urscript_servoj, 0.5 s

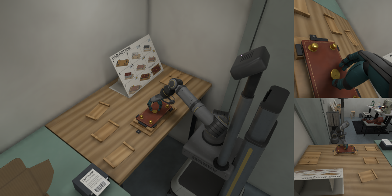R joints 70 -59 59 121 77 74 -54, 392 184 66, 0 0 -100, 87 49 0, 34, tips 13 16 105, 20 63 106, 6 62 105. Torso joints 344. Base. Camera -179 1008 1006, 46 -60 -65, -79 -62 1
servoj([1.2208, -1.0320, 1.0276, 2.1083, 1.3478, 1.2910, -0.9432])
rq_move(148)
set_thumb([0.013, 0.016, 0.105])
set_index([0.020, 0.063, 0.106])
set_middle([0.006, 0.062, 0.105])
set_torso([0.344])
set_base([0.000, 0.000, 0.0000])

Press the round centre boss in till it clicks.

servoj([1.2186, -1.0322, 1.0246, 2.1086, 1.3461, 1.2925, -0.9421])
rq_move(188)
set_thumb([0.013, 0.023, 0.105])
set_index([0.020, 0.056, 0.106])
set_middle([0.005, 0.056, 0.105])
